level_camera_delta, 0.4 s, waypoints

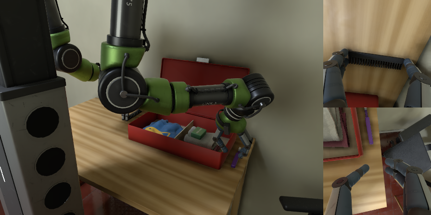R 242 410 628, 24 96 14, 84 -14 -52, 36, tips 0 -27 146, 12 26 147, -12 26 147. L -151 513 1138, -3 100 1, 42 0 91, 126, tips 0 71 146, 12 -71 147, -12 -73 146. Base. Camera 527, 1 39 92, 100 -2 0

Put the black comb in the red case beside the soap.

R500500500500500500499t500500500i500501500m500501500 L499494500500499500485t500492502i500506502m500507502 B500500500
